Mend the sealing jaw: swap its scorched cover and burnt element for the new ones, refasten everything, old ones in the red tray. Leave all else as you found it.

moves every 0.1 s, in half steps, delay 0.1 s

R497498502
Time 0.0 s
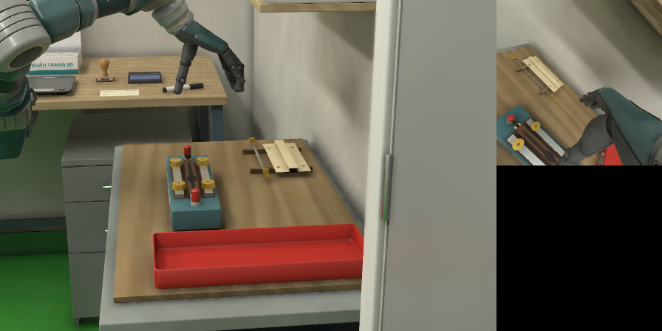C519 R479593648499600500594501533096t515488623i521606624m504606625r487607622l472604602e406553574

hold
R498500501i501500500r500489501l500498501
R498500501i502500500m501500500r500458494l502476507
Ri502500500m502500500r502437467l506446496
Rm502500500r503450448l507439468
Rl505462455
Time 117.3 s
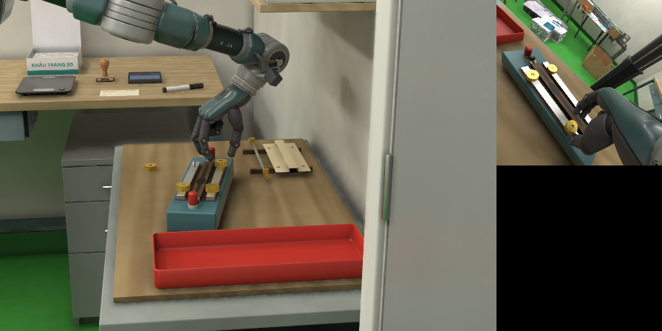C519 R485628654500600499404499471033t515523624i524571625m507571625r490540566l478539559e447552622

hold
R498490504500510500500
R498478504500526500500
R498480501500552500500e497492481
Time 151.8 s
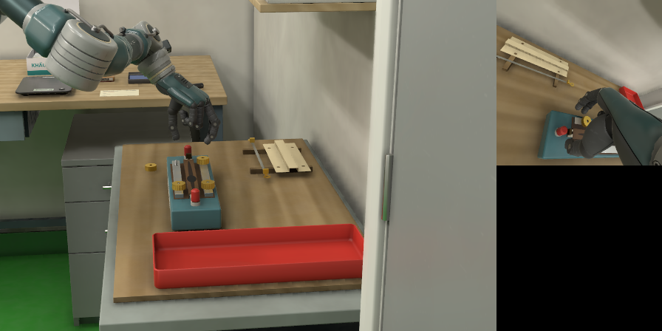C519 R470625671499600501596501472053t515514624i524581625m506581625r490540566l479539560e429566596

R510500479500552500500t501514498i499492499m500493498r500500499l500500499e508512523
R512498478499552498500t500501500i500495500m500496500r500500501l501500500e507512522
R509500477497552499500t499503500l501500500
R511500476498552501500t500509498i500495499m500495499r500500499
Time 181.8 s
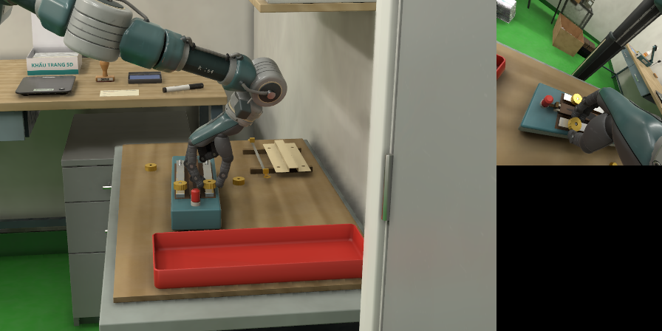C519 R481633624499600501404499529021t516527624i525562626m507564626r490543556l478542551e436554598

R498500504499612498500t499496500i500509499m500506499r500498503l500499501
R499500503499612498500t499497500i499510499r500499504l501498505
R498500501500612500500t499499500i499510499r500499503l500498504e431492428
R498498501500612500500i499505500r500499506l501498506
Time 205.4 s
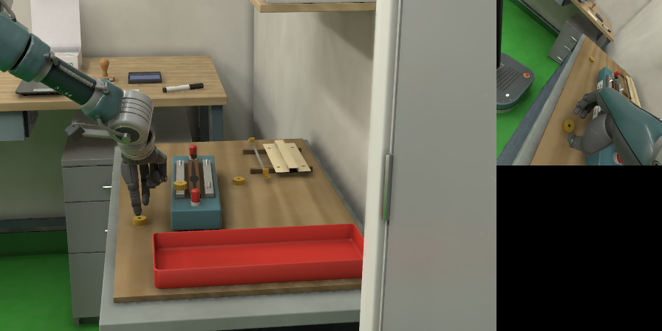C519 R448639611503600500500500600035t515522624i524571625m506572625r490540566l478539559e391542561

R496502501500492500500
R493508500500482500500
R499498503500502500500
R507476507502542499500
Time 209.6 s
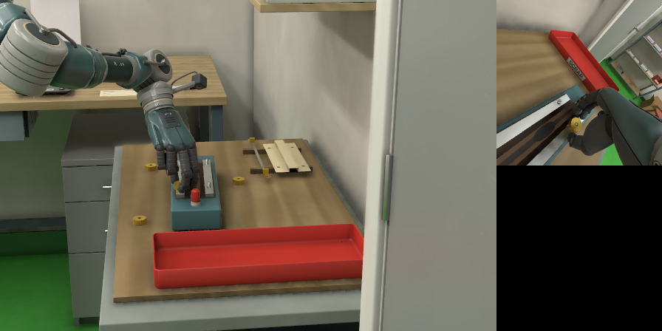C519 R467633623499600500550500413031t515524624i524570625m506569625r490540566l478539560e412563577

Rt500503500i500496500m500495500
Rt500503500i500496500m500495500
Rt500503500i499495500m500495500
Rt500499500i499495500m500500499
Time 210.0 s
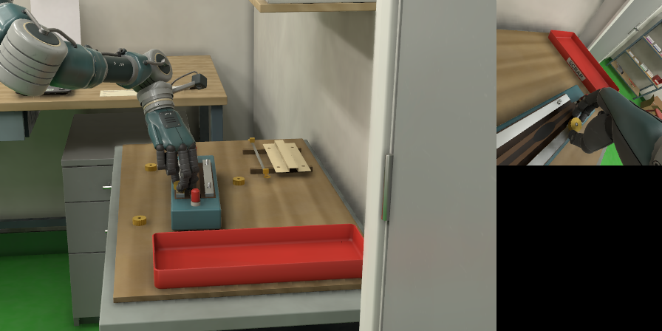C519 R467633623499600500550500413022t515527624i524565625m506563626r490540566l478539560e412563577

Ri500495500m500500499
Rt500504499i500498499m500496498
Rt501515496i499494497m500491497r500500498l501500498
Rt502525492i498490496m500487495r500500497
R497500502500494500500t502526491i498488496m499487495l501500497
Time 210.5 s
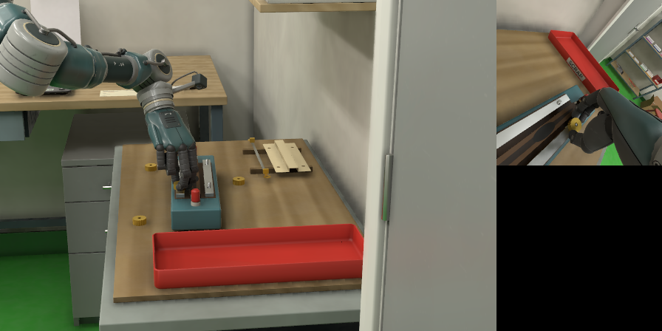C519 R467633623499600500549500413019t515528624i524562625m506562625r490540566l479539559e412563577

R499498503502456499500r500500497
R499498503502414499500m499487494r500500497l501500498
R498498501500392500500r500500497l500500498
R499500503500388500500r500500497l500500498
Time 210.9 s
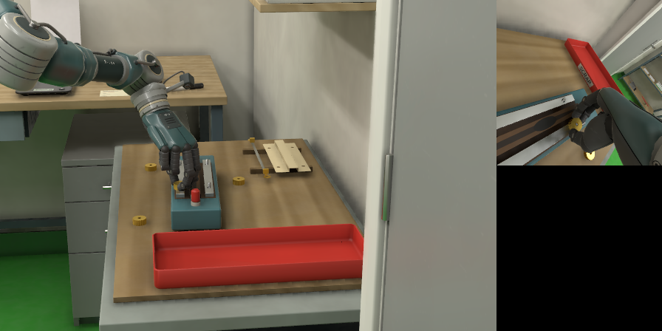C519 R467633623499600501574501432016t515530624i524561625m505561625r490540562l479539556e407559572

R498500504500390500500
R497500502502394499500r500501497l500501498e458442468
R497500502502406499500
R495500503500420500500
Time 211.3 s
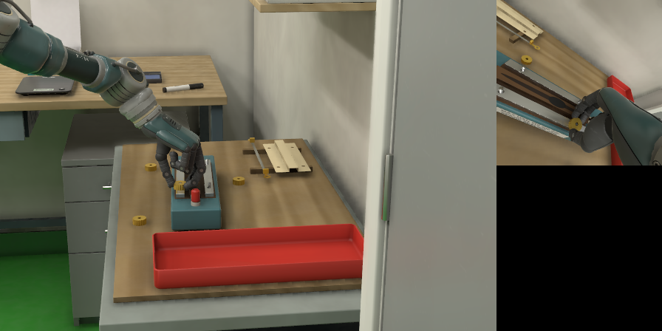C519 R467633623499600500600501505016t515530624i524561625m505561625r490540559l479540554e397547564

R497500502500434500500r500501498l500501498
R497500502500442500500
R497500502500448500500
R497500502500452500500t501521493i498491497m500488495r499502499l500501499e517482503
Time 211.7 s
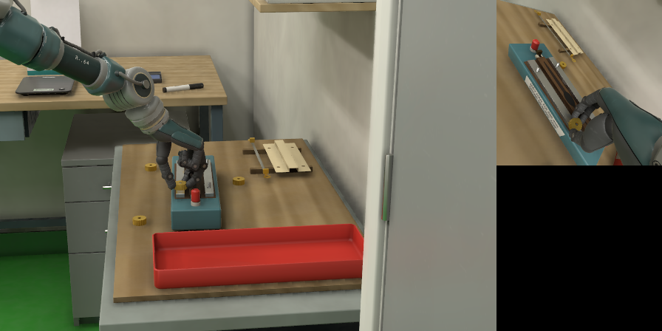C519 R467633623499600500584501554016t515530624i524561625m505561625r490541557l478541551e395542562

R497500502500454500500t501518495i498492498m501490496
R497500502500454500500
R497500502500452500500t500518494
R497500502500442500500t501522492i498489496m499488495e514528510
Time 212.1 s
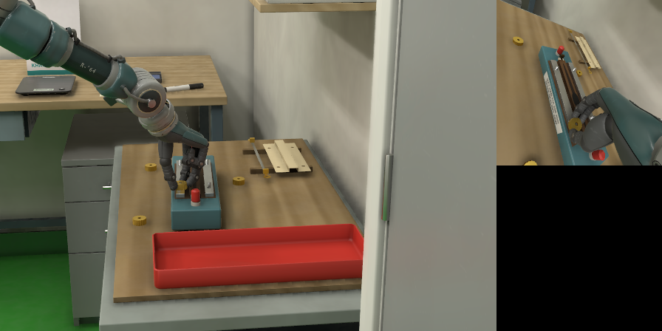C519 R467633623499600500562500578017t516530624i524561625m506561625r490543556l478542550e398540563

R495500503500424500500t501525491i498488496m499486494
R495500503500410500500
R498500504500398500500t501524491
R495500503500390500500
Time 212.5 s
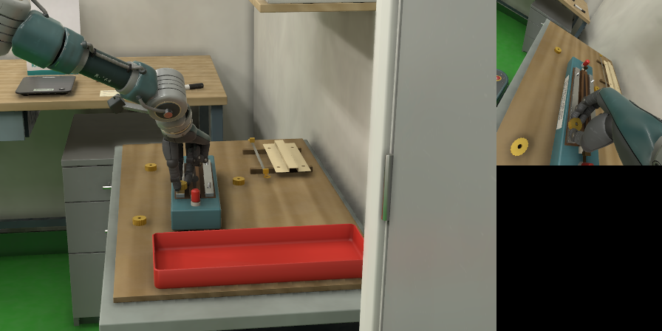C519 R467633623500600500515500599016t515530624i524561625m505561625r490543556l478542550e403545566

R495500503500388500500
R497500502498388501500e577520559
R497500502498388501500
R496500501498386501500t501518494i498493497m500491496
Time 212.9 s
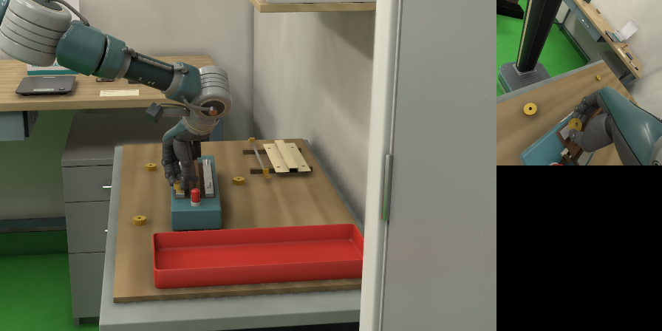C519 R467633623500600501440499580016t515529624i524560625m506561625r490543556l478542550e417551576

R496500501497386499500t500505499i499498499m500497499e555502555
R496500501497398499500t500499500i500501500m500501500
R498500501497438499500i500501500m500502500
R498500501498476501500t499499500i500502500m500502500
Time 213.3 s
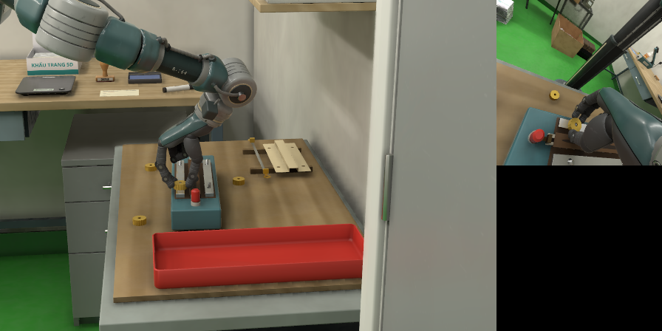C519 R467633623499600501401499514019t516528624i524561625m506561625r490543556l478542550e429552587

Rt499499500i500502500m500503500
Rt499495500i500506500m500507500r500499502l500499501
Rt499495500i500506500r500498504l500499503
R497500502499504498500t499495500r501497505l501498506
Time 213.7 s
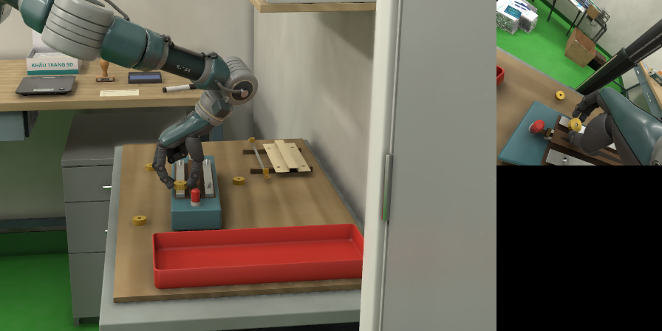C519 R467633623499600501400499503025t516526624i524565625m506565625r490543556l478542551e430552588

R497500502499536498500t499496500m501502500r500499506l501499504
R498500501500580500500
R499500498500604500500r500500504l501499503e457500456
R497500499500612500500r500500502
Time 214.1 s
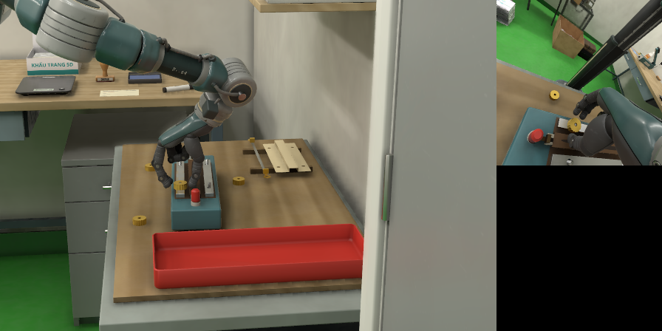C519 R467633623499600500405499530034t514521624i524569625m506570625r490541563l478540556e427552585

R498500501500612500500t501500500r500500502l500499503
R498500501500612500500t502501500e432484444
R499500503502612499500r500500501l500500501
R499500503502612499500t501502500
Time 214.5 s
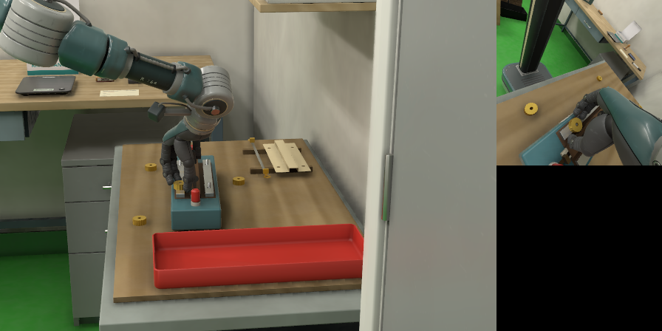C519 R467633623499600500456500590034t514520624i524569625m507570625r490540565l478539559e414550574

R498498501500606500500t501501500i500501500
R497500499499598498500t501511498i499496499m500495498r500500499l500500499
R497500502499586498500t502519495i499491498m499491497r500500497l501500497
R499498503501568497500t502522494i499489498m499490497e477478487
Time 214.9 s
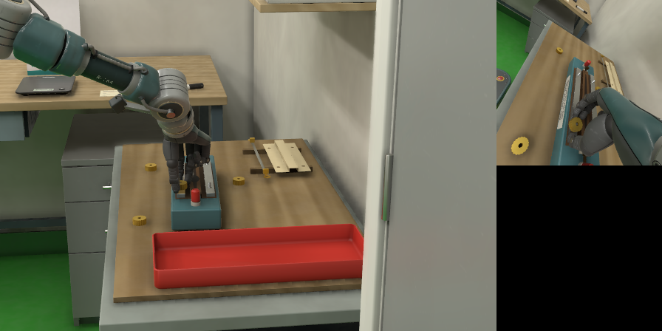C519 R467633623499600499530501595030t515524624i524569625m507569625r490540566l479539559e401545565

R501498504502554499500t500494502i501505502m500505502r500500501l500500501
R499498506502550499500t500492503i500507502m500507503l500500502
R499498506500548500500t500491502i500508501m500508502
R496500505500548500500t500496501i500506501m500504501r500500501l500500501e483512497
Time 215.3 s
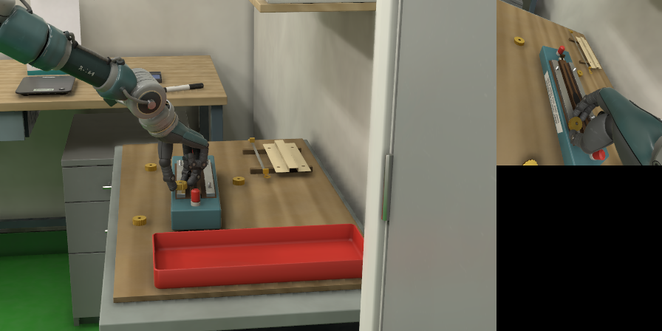C519 R467633623499600500568500573027t515526624i524567625m506568625r490540565l479539559e396541563

R497500502500550500500t500500499i500501500
R497500499500556500500
R499502498498564501500
R500502500497572499500t500504500i500497500m500497500
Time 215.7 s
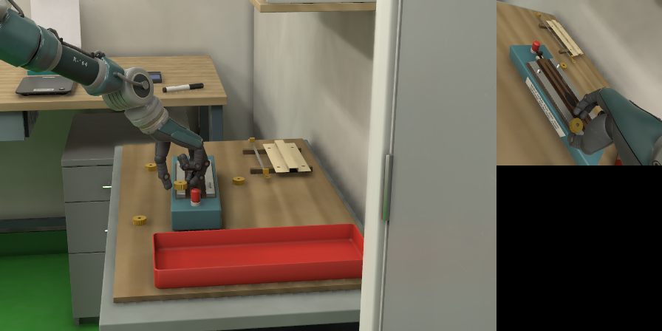C519 R467633624499600501590501544033t515523624i524571626m506571626r490540566l478539559e394544562

R500500500497588499500t500504500i500494500m500495500
R500500500500602500500t500504500i500494500m500495500
R499500498500608500500t500504500i500494500m500494500
R497500499498610501500i500494500m500495500
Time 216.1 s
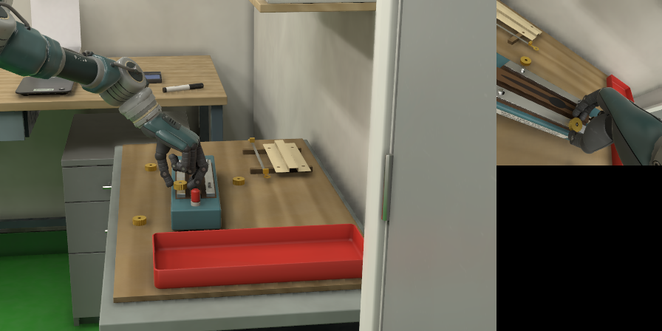C519 R467633624499600501599501485025t515527624i524566626m506567626r490540566l478539559e397552565

R497500502498612501500t500499500i500494500m500494500e559568557
R497500502497606502500i500499500m500494500
R497500502497568502500t501506499i499497499m500498499
Rt502518495i499492497m500494496r500500498l501500498
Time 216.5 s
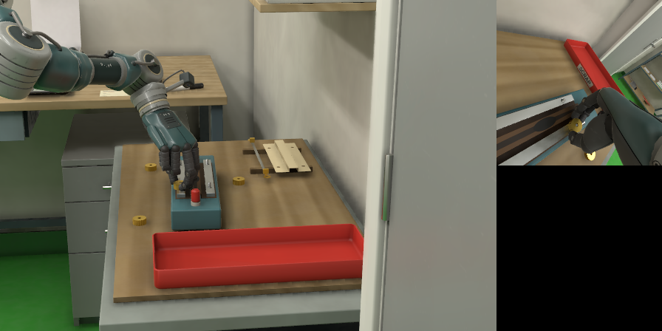C519 R468632623500600501559501419021t514526624i524560626m506562626r490540566l478539559e407565576

R492500503499504503500t503526492i498488496m499488494r500500497
Rt502523493i498488496m499487494l501500497
Rt502523492i497487495m499486494r500500497
R496500501498492501500t501523492r500500497l501500497
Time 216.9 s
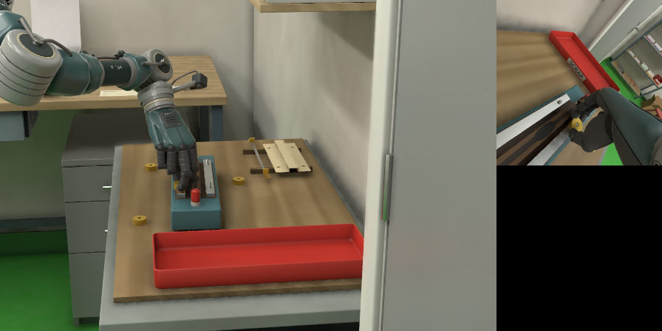C519 R467633623500600501549501413016t516530624i524560625m506563626r490540563l479539557e409567578

R496500501500456500500t501521493i498488496m500488495r500500497
R496500501500414500500t500519493i498489496m500489495r500500497l500500498
R496500501500392500500t500518494i498490496m500490495r500500497l500500498
R496500501498388501500l500501498e448424446
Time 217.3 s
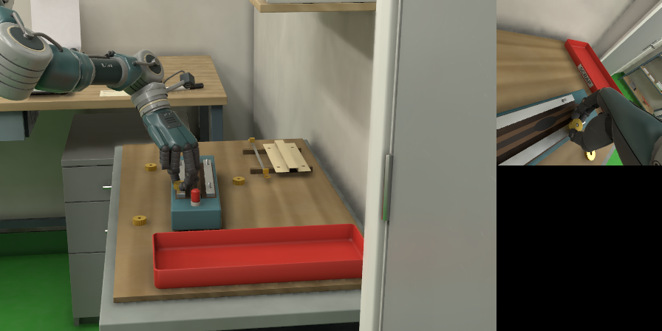C519 R467633623500600501573500432016t516529624i524559625m506562625r490540560l479539554e405563573

R496500501498388501500t499517495i499491497m499491496r500501498
R496500501500392500500l500501499
R496500501500404500500t499516495l500501499
R496500501500418500500r499501499
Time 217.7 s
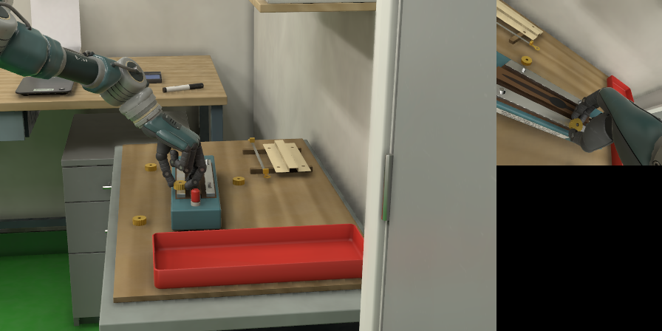C519 R467633624499600500600501505016t516530624i524559625m506562625r490541558l479540552e395549564

R497500499500432500500l500501499
R497500499502442499500r500501499
R499500498502448499500r500501499
R499500498500452500500e514488503
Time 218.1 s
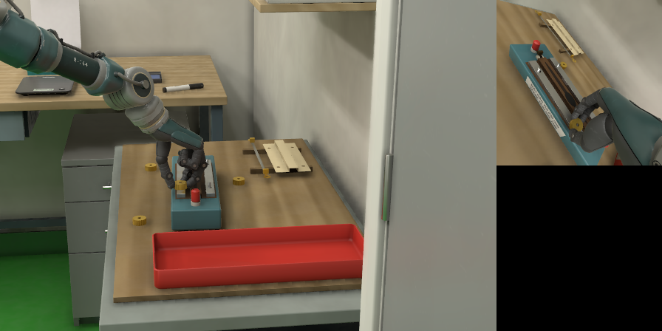C519 R467633624499600500584501554016t516530624i524559625m506562625r490542557l478541551e394544562

R500500500500452500500
R500500500500450500500
R500500500500448500500
R500500500500434500500t498515496m500492497r500501500
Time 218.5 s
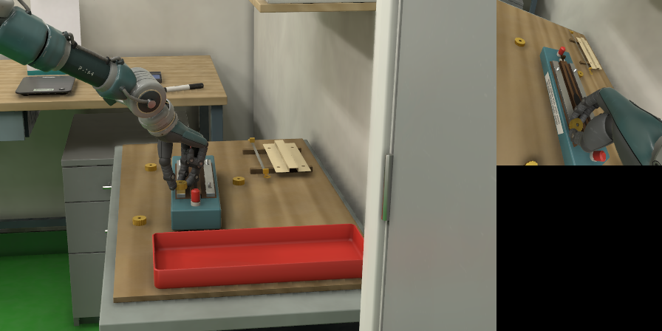C519 R466633624499600500561501579016t516530624i524559625m506562625r490542556l478541551e397543563

R500500500502418499500e529534519
R500500500502406499500
R498500501502396499500
R499500503500390500500
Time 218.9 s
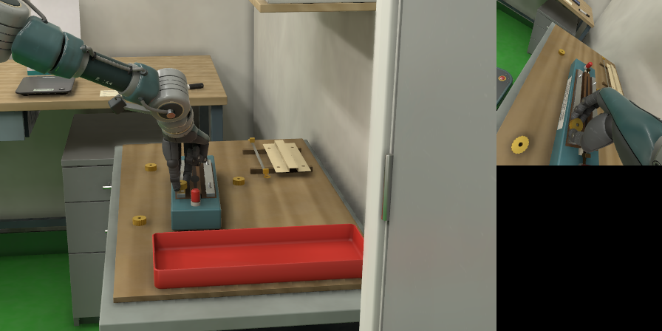C519 R466633623499600500510500600016t515530624i524559625m506562625r490543556l478541551e403548567

R499500503500386500500
R499500503500386500500e576520561
R499500503500388500500
R499500503498388501500t499509498i499496499m500496499
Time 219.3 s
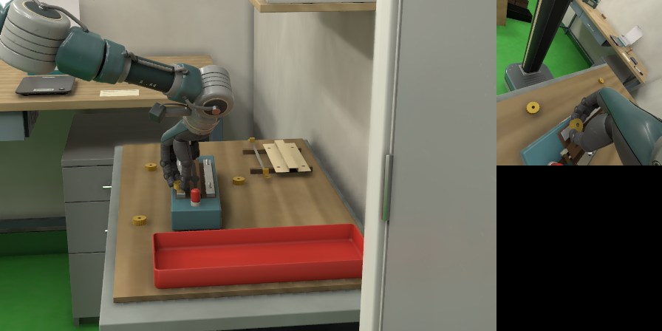C519 R466633623500600501435500576016t515529624i524559625m506562625r490543556l478541551e417554577

R499500506498386501500t500501500i500499500m500499500e555502555
R499500506500428500500t500499500i500501500m500501500
R499500506500512500500t499499500i500502500m500502500
R498500504500580500500t498498500i500502500m500503500
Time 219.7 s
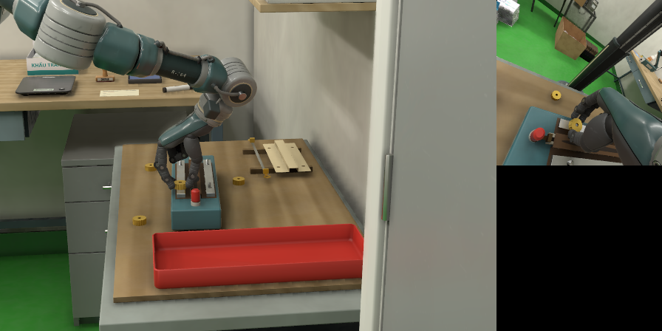C519 R467633623500600501401500516019t517528625i525560626m506563626r490543556l478541551e427555586

R497500502501608502500t499498500i500502500m500503500
R498500501501612502500t501495500i500508500m500506500r500499502l500499502e444492448
R499500503500612500500t501494500i499508500r500500504l500498505
R499498503500614500500r500499504l500499504
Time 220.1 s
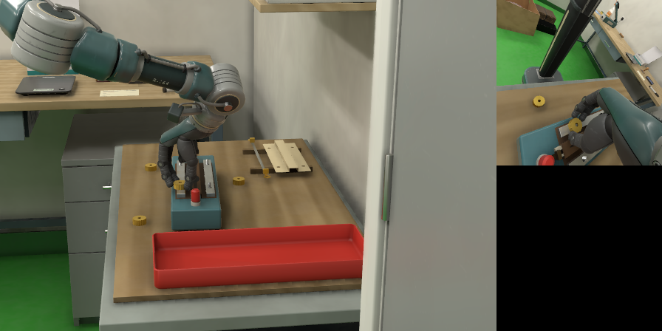C519 R467633623500600500432499573026t514525624i525564626m506567626r490543557l478541551e418555578

R499498503500614500500t501500500i499502500r500497504
R498498501500608500500r500498504l500500502
R498498501502598499500r500499505e443464463
R506498501501590497500t500502500m501500500
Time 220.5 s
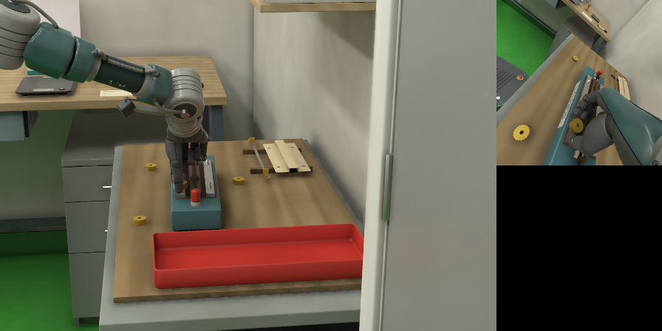C519 R466633623498600500505501600033t515522624i525569626m506570625r490540562l478540556e403550567

R513498501499578498500i498501500l501500502
R516498499499566496500i498502500
R502500503500556500500
R495500503500552500500m499500500l500500501
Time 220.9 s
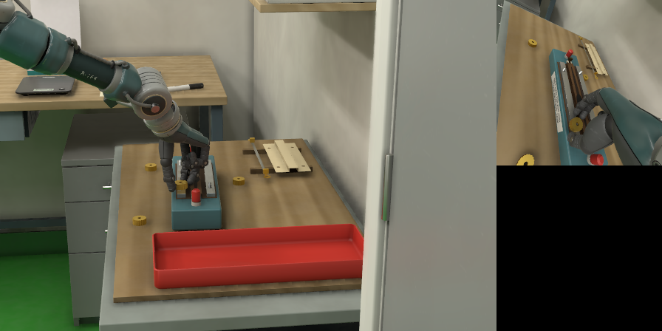C519 R467633623499600500558501581031t515523624i524569626m507570625r490540566l479540558e396544563

R493500504500550500500
R495500503500552500500
R498500501500554500500l500499501
R500500500499562498500
